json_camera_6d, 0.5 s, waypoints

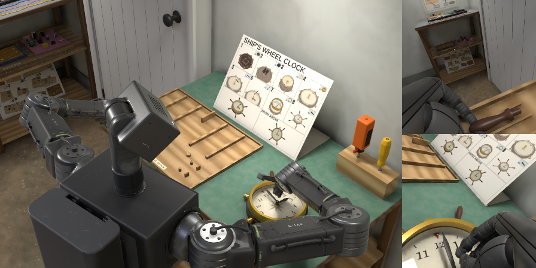R 232 181 1673, -19 72 67, 34 -60 73, 0, tips 14 40 100, 21 45 105, 4 34 101, -8 35 51, -18 34 46. L -315 -45 2033, 36 49 79, 64 48 -60, 6, tips 15 -25 104, 14 -49 105, 5 -37 60, -8 -34 53, -18 -33 48. Base. Camera 2054, -1 -78 -63
{"right": {"position": [0.232, 0.181, 1.673], "rotation": [-0.922, -0.364, 0.130, 0.338, -0.597, 0.728], "gripper": 0.000, "thumb": [0.014, 0.040, 0.100], "index": [0.021, 0.045, 0.105], "middle": [0.004, 0.034, 0.101], "ring": [-0.008, 0.035, 0.051], "little": [-0.018, 0.034, 0.046]}, "left": {"position": [-0.315, -0.045, 2.033], "rotation": [0.673, -0.726, 0.144, 0.644, 0.478, -0.597], "gripper": 0.006, "thumb": [0.015, -0.025, 0.104], "index": [0.014, -0.049, 0.105], "middle": [0.005, -0.037, 0.060], "ring": [-0.008, -0.034, 0.053], "little": [-0.018, -0.033, 0.048]}, "base": [0.000, 0.000, 0.000]}

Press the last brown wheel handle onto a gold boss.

{"right": {"position": [0.231, 0.183, 1.676], "rotation": [-0.920, -0.369, 0.133, 0.342, -0.587, 0.733], "gripper": 0.000, "thumb": [0.011, 0.038, 0.101], "index": [0.021, 0.046, 0.106], "middle": [0.005, 0.040, 0.105], "ring": [-0.008, 0.035, 0.050], "little": [-0.018, 0.034, 0.046]}, "left": {"position": [-0.315, -0.042, 2.036], "rotation": [0.672, -0.727, 0.142, 0.642, 0.476, -0.601], "gripper": 0.000, "thumb": [0.014, -0.032, 0.103], "index": [0.014, -0.043, 0.104], "middle": [0.005, -0.037, 0.056], "ring": [-0.008, -0.034, 0.050], "little": [-0.017, -0.033, 0.045]}, "base": [0.000, -0.001, 0.000]}
